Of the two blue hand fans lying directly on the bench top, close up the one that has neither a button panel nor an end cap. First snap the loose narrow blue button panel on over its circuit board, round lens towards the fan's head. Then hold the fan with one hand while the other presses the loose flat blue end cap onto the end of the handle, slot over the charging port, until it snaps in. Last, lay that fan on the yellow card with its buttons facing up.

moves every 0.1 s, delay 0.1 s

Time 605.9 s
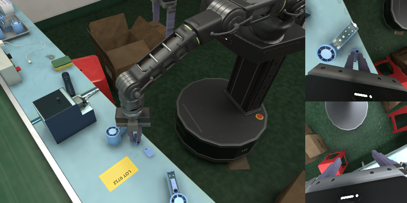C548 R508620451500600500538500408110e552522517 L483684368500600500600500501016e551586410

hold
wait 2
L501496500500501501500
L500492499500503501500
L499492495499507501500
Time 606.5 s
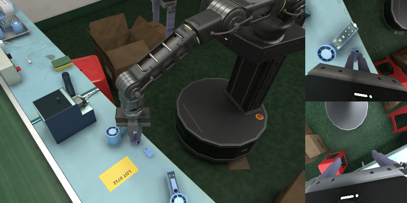C548 R508620451500600500538500408110e552522517 L483683368500600500600500500015e551585410

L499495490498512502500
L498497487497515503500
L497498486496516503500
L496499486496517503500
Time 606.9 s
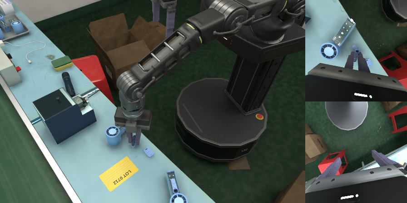C548 R508620451500600500538500408110e552522517 L482681364497600498599503484016e552585408

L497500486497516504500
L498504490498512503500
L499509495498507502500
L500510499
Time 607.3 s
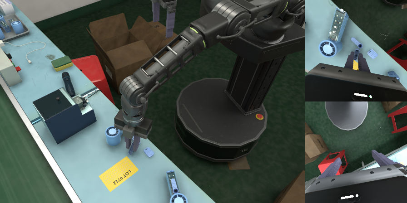C548 R508620451500600500538500408110e552522517 L480682358491599495592506462016e553587406

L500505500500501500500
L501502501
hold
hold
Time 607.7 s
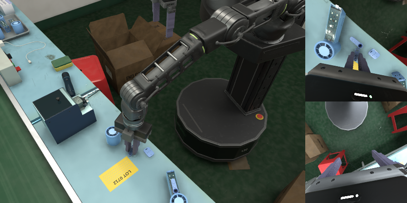C548 R508620451500600500538500408110e552522517 L480685357491599494591506459015e553591406

hold
L501500501499500500515
hold
hold
hold
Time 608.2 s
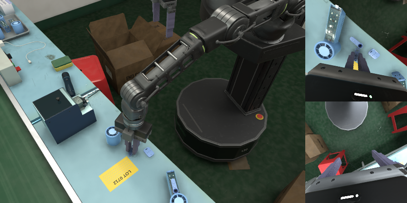C548 R508620451500600500538500408110e552522517 L480685357490599494591506459015e553590406

hold
hold
L501497501
hold
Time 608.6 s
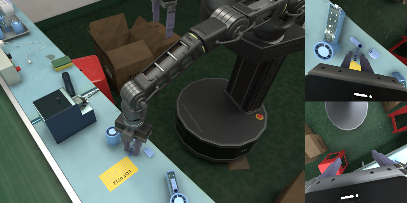C548 R508620451500600500538500408110e552522517 L480686357491599494591506459030e553590406

L501496502
L501494502
L501491501
L501491501
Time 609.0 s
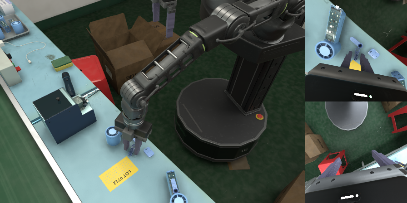C548 R508620451500600500538500408110e552522517 L480684357490599494591506459030e553588406

L501491501500499500500
L501491501501498500500
L501491501501496500500
L502491502501492500500
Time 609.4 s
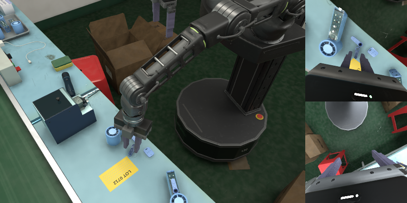C548 R508620451500600500538500408110e552522517 L480681357491599494591506460030e554586406

L502492503501488500500
L501493505502484499500
L501496507503482499500
L502498508502482499500
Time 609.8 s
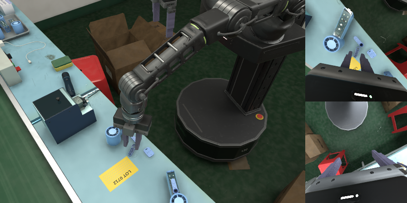C548 R508620451500600500538500408110e552522517 L480678358492600495597506477030e553585406

L502498509502482499500
L502498510502482500500
L502499509502482499500
L502499509502482499500
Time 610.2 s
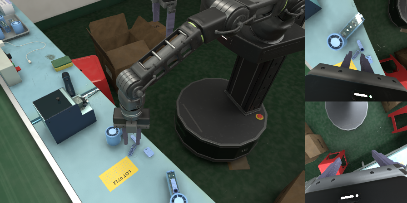C548 R508620451500600500538500408110e552522517 L481677361494600496600506505030e552583408

L502500510501482499500
L502498509501482499500
L502498510502482499500
L501499510502482499500
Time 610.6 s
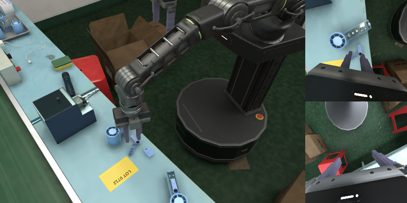C548 R508620451500600500538500408110e552522517 L481677365497600497594504533030e551583410

L502499509501482499500
L502499508501484499500
L501499507501487499500
L501499505500491499500
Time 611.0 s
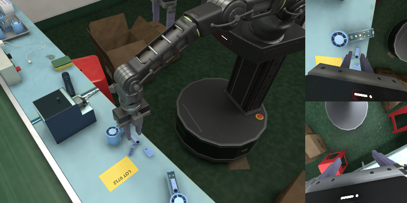C548 R508620451500600500538500408110e552522517 L481677368499600499582501557030e550582411

L501499503
L501499502500499500500
hold
hold
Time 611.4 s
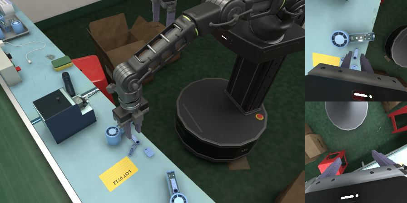C548 R508620451500600500538500408110e552522517 L481678370500600500577500563030e550582412

L501503500
L501508500
L501513501
L502515502
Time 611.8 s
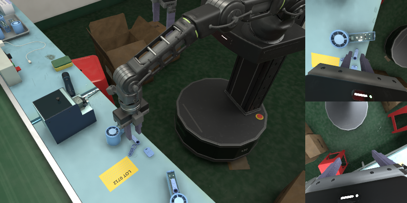C548 R508620451500600500538500408110e552522517 L481679369500600500577500563030e550584412

L501511501
L501506501
L501502501
hold
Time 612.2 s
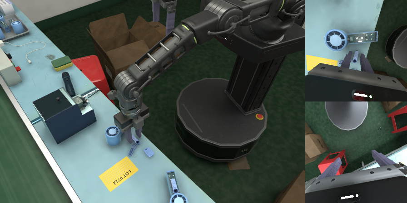C548 R508620451500600500538500408110e552522517 L482685370500600500577500563030e550588412

hold
L501499501500499500470
hold
L501499501500500500500
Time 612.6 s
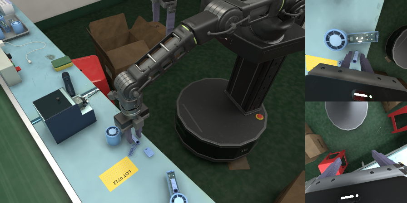C548 R508620451500600500538500408110e552522517 L482685370500600500577500564030e550588412

hold
hold
hold
hold
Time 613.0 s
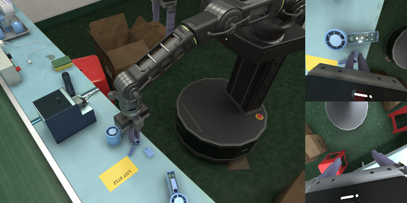C548 R508620451500600500538500408110e552522517 L482685370500600500577500564014e550589412

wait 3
L501497501
L501495501
L501491501
L501488501
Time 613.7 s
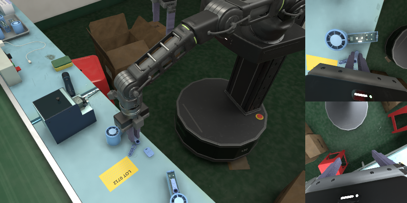C548 R508620451500600500538500408110e552522517 L482684370500600500577500564014e550588412

L501486501500501500500
L501486501500502500500
L501485501500505500500
L501485501500510500500
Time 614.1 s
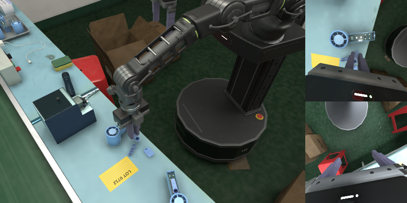C548 R508620451500600500538500408110e552522517 L482678370500600500578500562014e550583412

L501485500499514500500
L501486501499516500500
L501485501499517500500
L501485501499518500500
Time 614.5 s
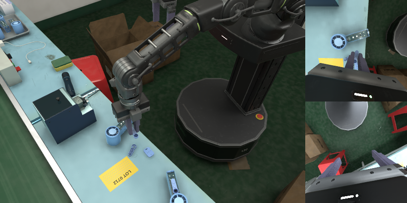C548 R508620451500600500538500408110e552522517 L481672369500600499590501543014e551578412

L500486502499518501500
L499489504499518500500
L496492506499518500500
L494496508499517500500
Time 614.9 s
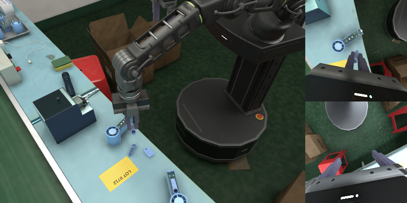C548 R508620451500600500538500408110e552522517 L481667370499600498599502517014e552573412

L493499509499517500500
L493501511499518500500
L492501511499518500500
L492500511499518500500
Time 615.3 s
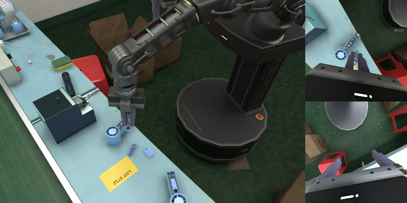C548 R508620451500600500538500408110e552522517 L477667374498600497599502490014e551573414

L492500511499518500500
L492501511499517500500
L492502511498517500500
L493502510498516500500
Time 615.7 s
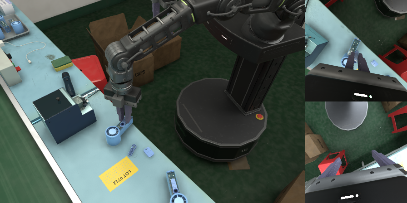C548 R508620451500600500538500408110e552522517 L473668379497600496593501463014e549576416

L495503507499513500500
L497505505500509500500
L499505503500505500500
L501502501
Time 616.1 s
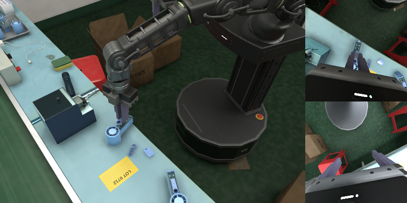C548 R508620451500600500538500408110e552522517 L471670381497600495585500447014e548578417

hold
L501499501
hold
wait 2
L501503500
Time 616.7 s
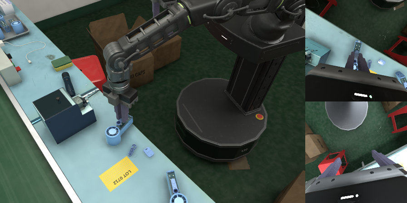C548 R508620451500600500538500408110e552522517 L471671381497600495585500447014e548578417

L501507500
L501509500
L500509501
L500506501
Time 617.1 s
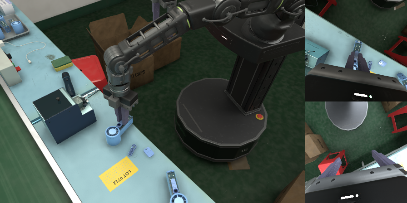C548 R508620451500600500538500408110e552522517 L471674381497600495585500447014e548581417

L501503501
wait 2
L501500501
hold
L501501501
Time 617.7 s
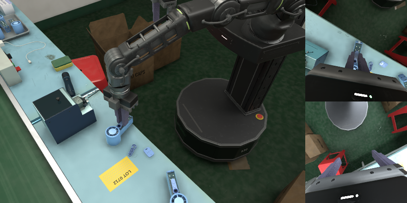C548 R508620451500600500538500408110e552522517 L471676381497600495585500447014e547582417

L501505500
L501509500
L501514500
L502519500
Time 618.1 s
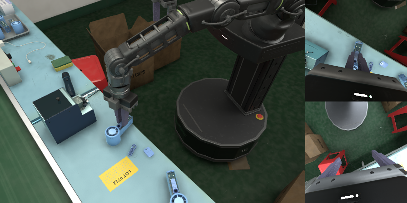C548 R508619451500600500538500408110e552522517 L471676381496600494585500447014e547583417

L503517500
L503513500
L503506501
L503499501
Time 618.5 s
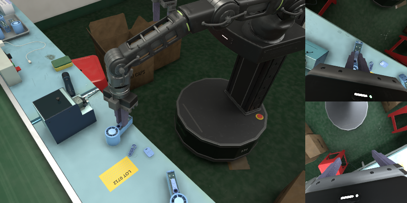C548 R508620451500600500538500408110e552522517 L470676381496600494585500447014e547585417

L503495501
L503493502
L501493502
L501496501
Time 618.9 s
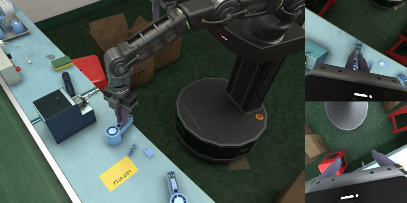C548 R508620451500600500538500408110e552522517 L471675381497600495585500447014e548582417

hold
hold
L501500501
L501502501
L501504501
